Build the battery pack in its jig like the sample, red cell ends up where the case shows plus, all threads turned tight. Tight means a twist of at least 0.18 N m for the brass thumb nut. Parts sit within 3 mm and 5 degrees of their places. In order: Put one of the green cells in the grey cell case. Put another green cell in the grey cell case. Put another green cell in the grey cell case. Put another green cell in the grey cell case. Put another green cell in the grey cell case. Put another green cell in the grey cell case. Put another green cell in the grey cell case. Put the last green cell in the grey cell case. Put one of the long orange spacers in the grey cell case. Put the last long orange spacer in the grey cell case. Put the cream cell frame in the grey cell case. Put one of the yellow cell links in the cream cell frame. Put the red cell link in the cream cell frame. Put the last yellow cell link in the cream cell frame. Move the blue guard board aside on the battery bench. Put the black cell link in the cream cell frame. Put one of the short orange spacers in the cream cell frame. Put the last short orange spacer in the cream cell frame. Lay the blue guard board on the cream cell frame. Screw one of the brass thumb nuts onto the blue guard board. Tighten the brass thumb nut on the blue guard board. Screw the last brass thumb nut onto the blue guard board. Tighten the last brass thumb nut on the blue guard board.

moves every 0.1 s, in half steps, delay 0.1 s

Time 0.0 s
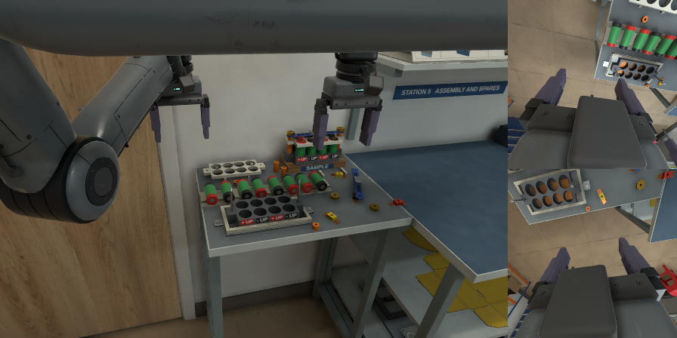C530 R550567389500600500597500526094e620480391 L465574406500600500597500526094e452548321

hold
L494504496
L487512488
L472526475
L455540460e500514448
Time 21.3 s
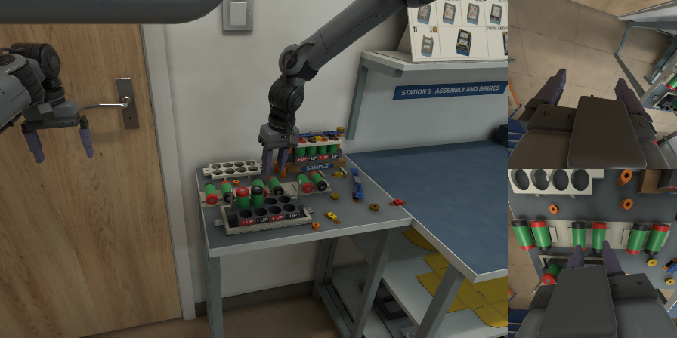C530 R520610439496600500592504539037e571492409 L395589407500600500595500532094e402553318

R505528532449524475500e366530579
R501528523467518484500e395528551
R499528511484510491500
R502520499
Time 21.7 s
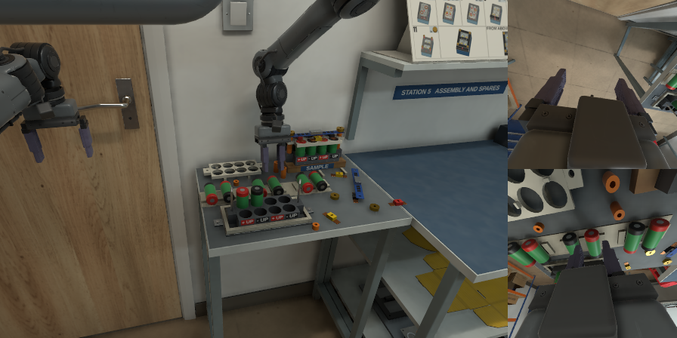C530 R521616444507596474597500526037e549498421 L395589407500600500595500532094e402553318

R500508500
R500502500500500500500
hold
hold
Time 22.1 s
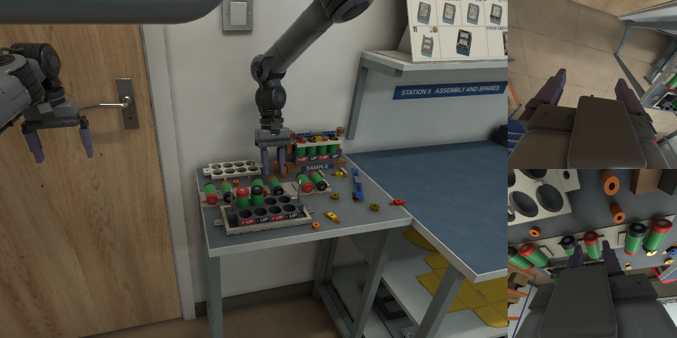C530 R520617444507596474597499526037e548499421 L395589407500600500595500532094e402553318

hold
R500510500
R500520500
R498528501
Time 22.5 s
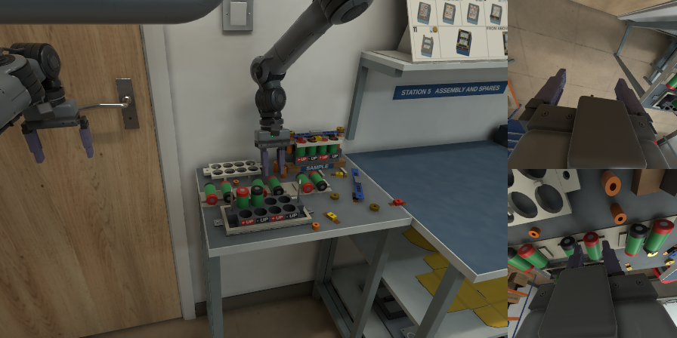C530 R520620444507596474597500526037e547501421 L395589407500600500595500532094e402553318

R498530501
R499526498
R500518500
R501510502
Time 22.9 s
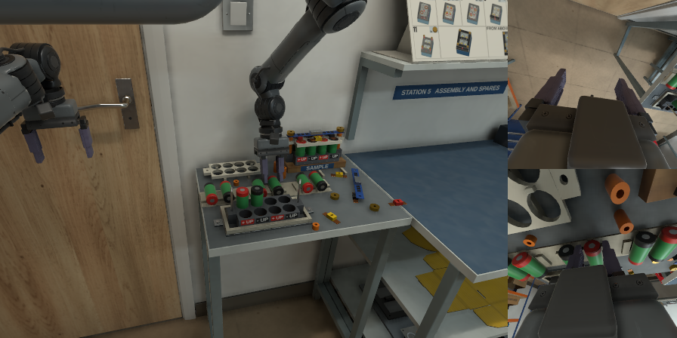C530 R520625444507596474597500526037e543504420 L395589407500600500595500532094e402553318

hold
hold
R500500500500500500463
hold
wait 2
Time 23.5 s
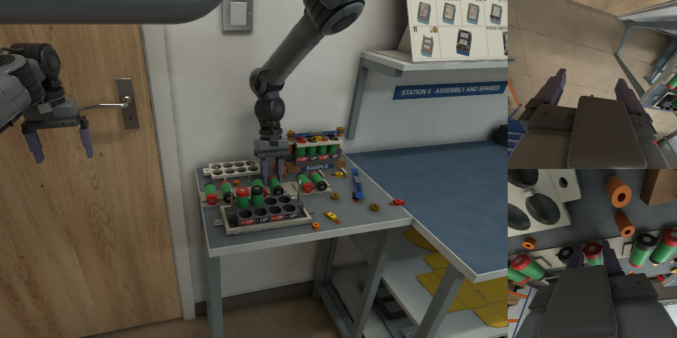C530 R520626444507596474597500526037e543505420 L395589407500600500595500532094e402553318

hold
hold
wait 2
R501482497503498503500
R501466491510496505500
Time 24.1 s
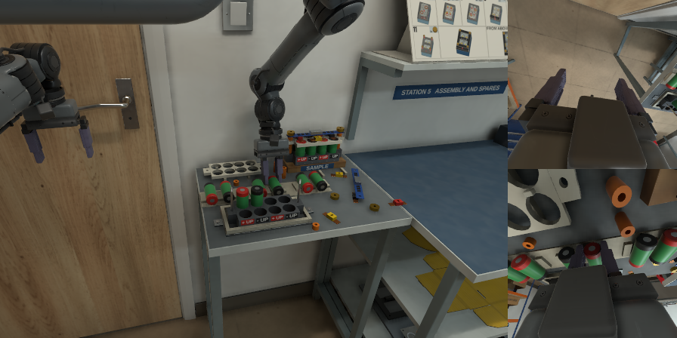C530 R520625444507596474597500526031e545503420 L395589407500600500595500532094e402553318

R503458484523490511500
R499454477536484518500e617460452
R497450472545480521500e626458430
R495448468550480523500e617456420
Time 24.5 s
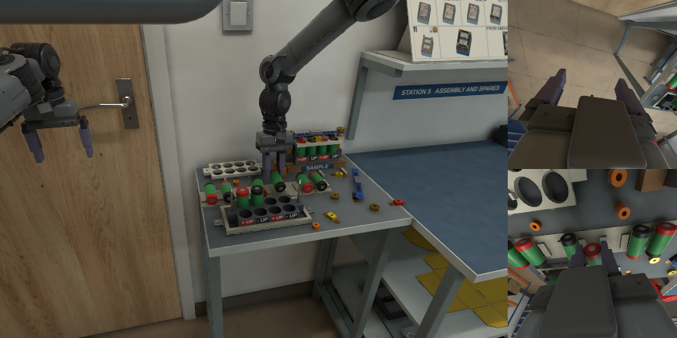C530 R520616440499600496593502535031e569494410 L395589407500600500595500532094e402553318

R494450464549478526500
R493454462549478528500
R491460461549478532500
R493466460547478533500e550488422
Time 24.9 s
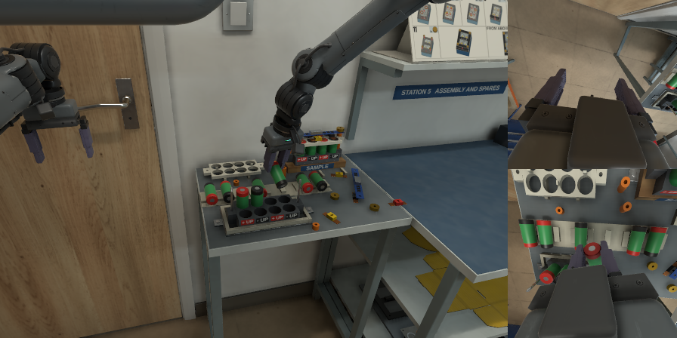C530 R519605432478592531586503551031e588486391 L395589407500600500595500532094e402553318

R493474462548478535500
R495482461548478536500
R495488461548478536500
R496494457546478537500
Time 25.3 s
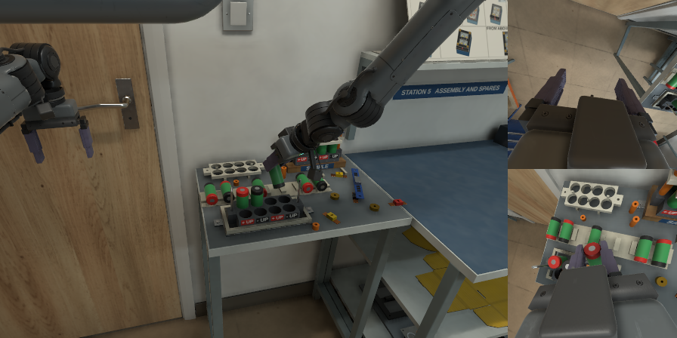C530 R518600424449567554575504566031e592490383 L395589407500600500595500532094e402553318

R493498454543478538500
R493502456538480536500
R495510468527486525500
R499518484515492512500
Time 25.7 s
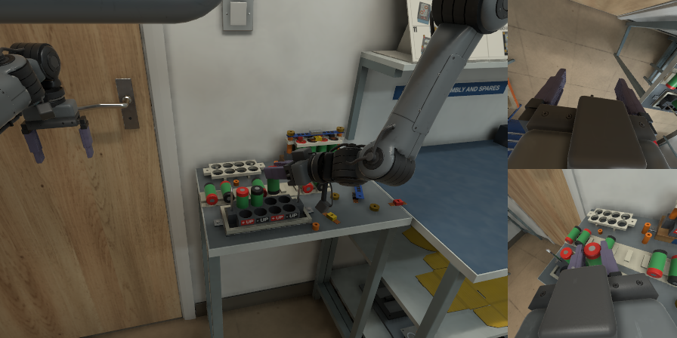C530 R517600415427533560563501577031e586507380 L395589407500600500595500532094e402553318

R499516496506498504500
hold
R500500500500500500500
hold
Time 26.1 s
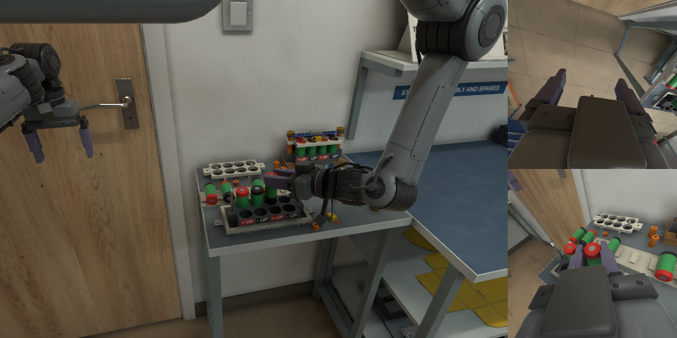C530 R516602413425528560562500578031e584511379 L395589407500600500595500532094e402553318

hold
R500508500
R502516499
R500524500
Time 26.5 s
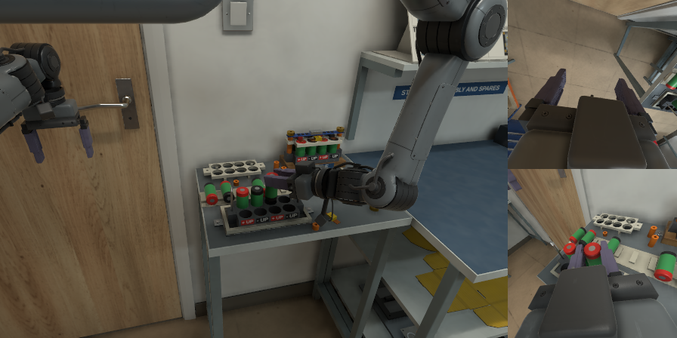C530 R517603413425528559562500579031e583512379 L395589407500600500595500532094e402553318

R500530500
R500530500
R500526500
R500516500
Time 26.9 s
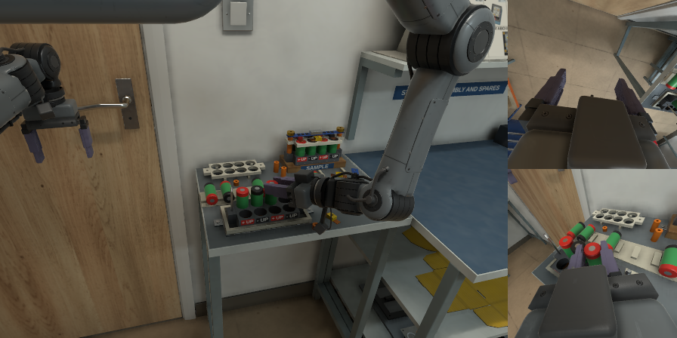C530 R517609413424528559562500579031e580518377 L395589407500600500595500532094e402553318

hold
R502502499
hold
R500502500500500500510
R500502500500500500506
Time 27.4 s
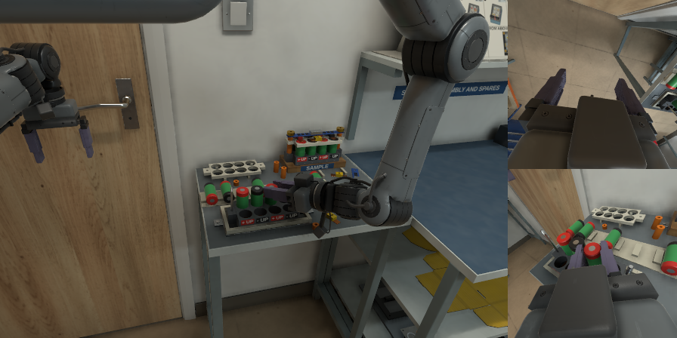C530 R517611413424527559562500579031e579519377 L395589407500600500595500532094e402553318

hold
hold
hold
R500500500
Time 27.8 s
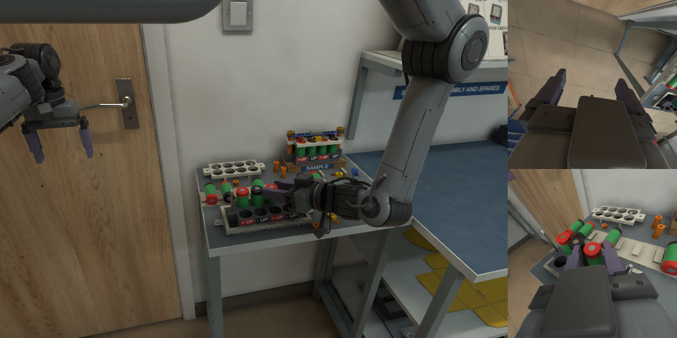C530 R517611413424527559562500579038e579519377 L395589407500600500595500532094e402553318

hold
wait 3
R505488496499500498500
R511474496497502497500
R511464507487508487500e536434524
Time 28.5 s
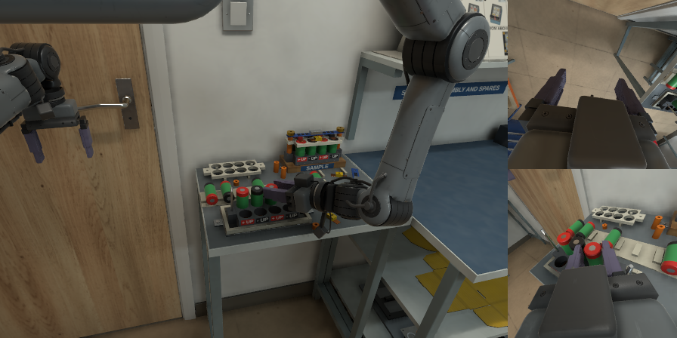C530 R517609413425528560562500578037e582515378 L395589407500600500595500532094e402553318

R505460520476514479500e544404531
R495456535464518470500
R488460540458520464500
R486466539456522462500
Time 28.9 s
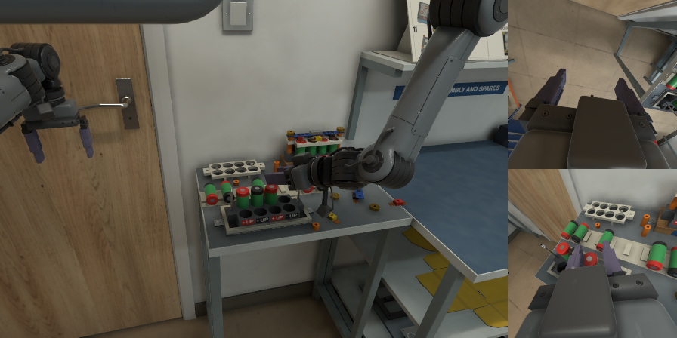C530 R518600419440554559572503570037e591492383 L395589407500600500595500532094e402553318

R484474535454520465500
R488486532457518468500
R491498530461518473500
R489506529460518476500
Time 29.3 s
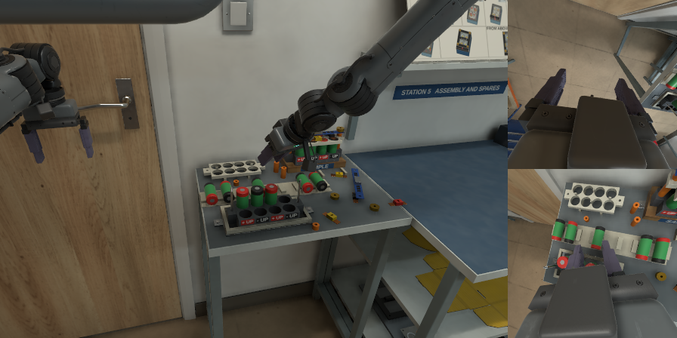C530 R515595426466583544582504557037e592484386 L395589407500600500595500532094e402553318

R489518529457518474500e451524574
R489528531456518475500
R488542534451520474500
R488558532445524474500
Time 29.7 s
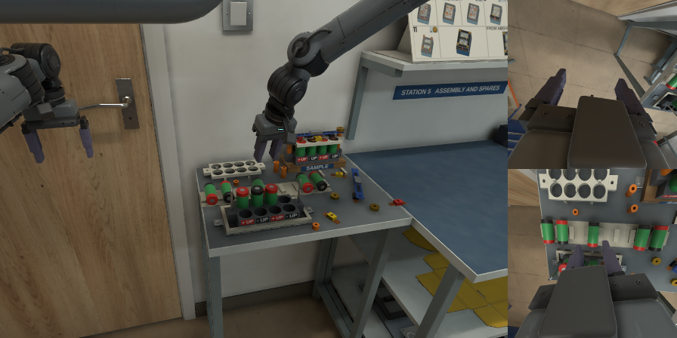C530 R513600433487597519590504544037e578491403 L395589407500600500595500532094e402553318

R483560531445524476500
R481558525448522478500e360542579
R485552518460518482500e371530561
R490542514478510491500
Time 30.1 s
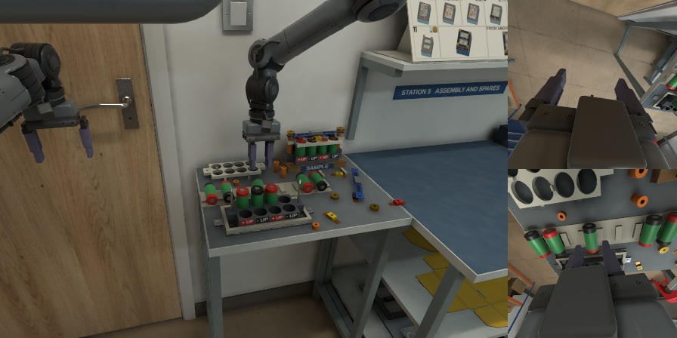C530 R509612440504598481596501527037e550500419 L395589407500600500595500532094e402553318

R499532503490504495500
R501516497
hold
hold
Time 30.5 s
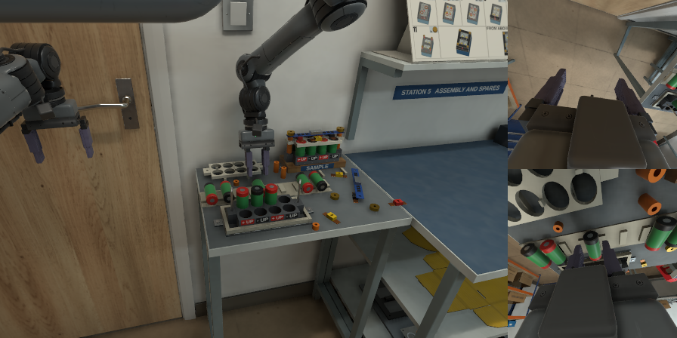C530 R509617441507596473597500523037e544503420 L395589407500600500595500532094e402552318

hold
R500510500
R500520500
R497528499
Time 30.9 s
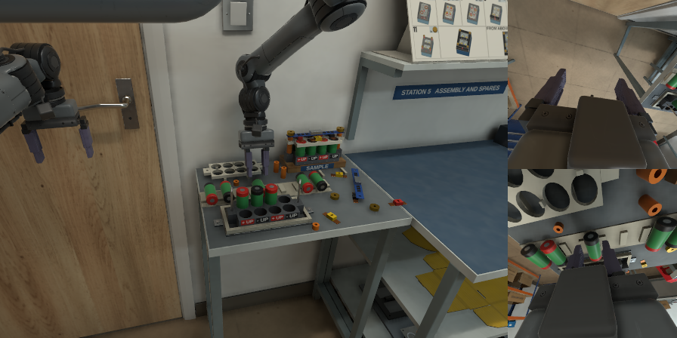C530 R509619441507596474597500523037e543504420 L395589407500600500595500532094e402552318

R498530501
R500526500
R500518500
R500510500
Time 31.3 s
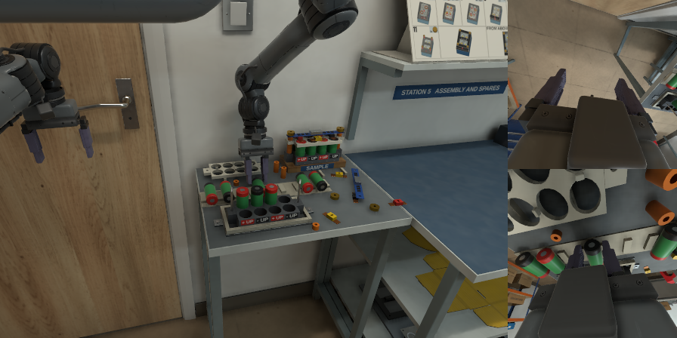C530 R509625441507596474597500524037e540508420 L395589407500600500595500532094e402552318

hold
hold
R500498500498498501463
hold
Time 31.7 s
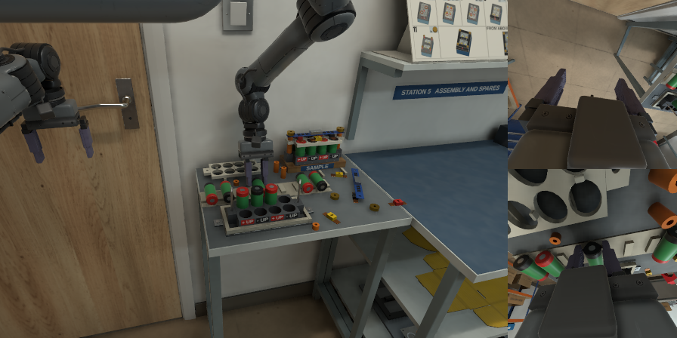C530 R509625441507596474597500524037e539508420 L395589407500600500595500532094e402552318

R498500501500500500500
hold
hold
hold
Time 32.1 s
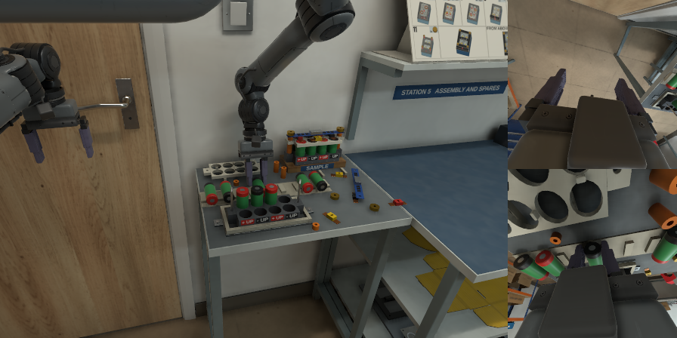C530 R508625441507596473597500524031e539508420 L395589407500600500595500532094e402552318

hold
hold
R504480499505498503500
R506460494510494505500
R515448489523488511500
